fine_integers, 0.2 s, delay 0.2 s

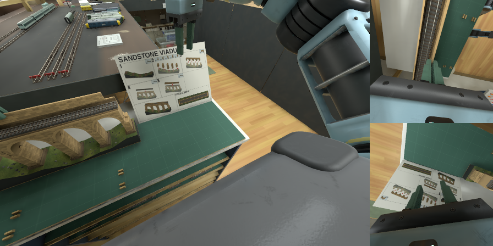R 601 -234 319, 1 1 -100, -50 87 0, 44. L 557 270 270, 0 1 -100, -100 1 0, 4. Base. Head -26 50. Camera 189 -36 473, 58 -28 -77, -43 -90 0
60120,-23399,31858,-8012,30248,39,4422,55698,27031,27003,-22031,22258,104,371,0,0,0,-4474,8732

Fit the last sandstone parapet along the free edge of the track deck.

60043,-23147,31948,-8020,30254,-18,4422,55622,27270,27009,-22045,22264,40,0,68,-715,-199,-4446,8730
